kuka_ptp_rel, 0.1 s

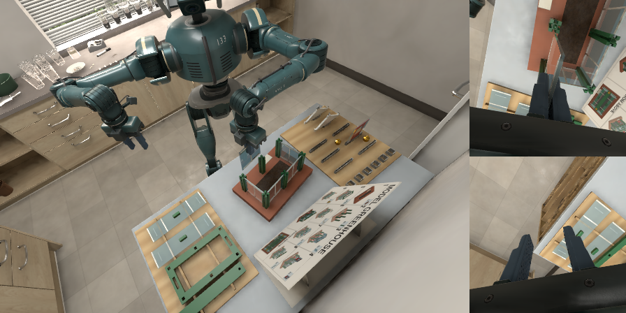R joints 100 74 -82 118 -79 104 -115, 369 -328 1093, 1 1 -100, 34 94 1, 40. L joints 97 18 -90 83 97 -93 6, 493 43 1049, 0 0 -100, 86 52 0, 2. Torso joints 427. Base. Camera 930 -43 1641, -59 4 -81, 25 96 -13

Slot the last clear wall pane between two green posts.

L: PTP_REL {A1 -0.36, A2 0.25, A3 -0.19, A4 0.53, A5 -0.46, A6 0.53, A7 0.24}
L: GRIP(0.2)
